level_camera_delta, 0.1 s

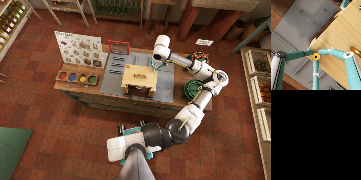R 155 869 511, 0 100 -1, -100 0 -7, 16, tips 0 -13 199, 12 7 198, -14 8 199. Base. Camera 1083, 0 93 36, 100 0 0

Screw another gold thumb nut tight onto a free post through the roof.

R499500499500576499485t500507498i488496496m514491495 B500500500
